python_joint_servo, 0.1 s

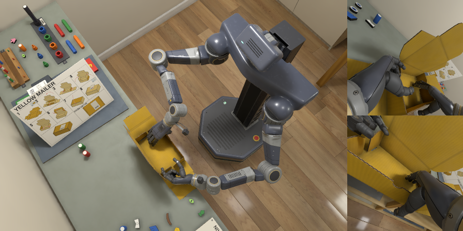R joints 28 87 -88 97 48 -80 72, 550 -72 893, 6 -4 -100, 100 -1 6, 96, tips 16 -8 123, 21 105 124, 4 107 125, -13 107 122, -28 104 102. L joints 48 54 -67 79 108 -41 35, 607 82 960, -2 -99 -10, -98 0 17, 40, tips 15 -9 125, 16 -84 126, 6 -44 74, -10 -40 66, -21 -39 60. Torso joints 480. Base. Camera 680 344 2372, -16 -30 -94, -80 59 -5
right.servo_j([0.484, 1.510, -1.543, 1.696, 0.833, -1.396, 1.254])
right.gripper.move(0.096)
right.move_thumb(0.016, -0.008, 0.123)
right.move_index(0.021, 0.105, 0.124)
right.move_middle(0.004, 0.107, 0.125)
right.move_ring(-0.013, 0.107, 0.122)
right.move_little(-0.028, 0.104, 0.102)
left.servo_j([0.838, 0.942, -1.174, 1.374, 1.892, -0.716, 0.620])
left.gripper.move(0.040)
left.move_thumb(0.015, -0.009, 0.125)
left.move_index(0.016, -0.084, 0.126)
left.move_middle(0.006, -0.044, 0.074)
left.move_ring(-0.010, -0.040, 0.066)
left.move_little(-0.021, -0.039, 0.060)
torso.move(0.480)
base.move(0.000, 0.000, 0.000)

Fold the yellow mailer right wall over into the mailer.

right.servo_j([0.482, 1.503, -1.544, 1.675, 0.857, -1.392, 1.236])
right.move_thumb(0.015, -0.007, 0.123)
right.move_index(0.021, 0.106, 0.124)
right.move_middle(0.005, 0.105, 0.126)
right.move_little(-0.028, 0.104, 0.103)
left.servo_j([0.841, 0.860, -1.143, 1.380, 1.905, -0.716, 0.466])
left.move_thumb(0.015, -0.009, 0.124)
left.move_index(0.014, -0.083, 0.125)
left.move_little(-0.022, -0.039, 0.060)
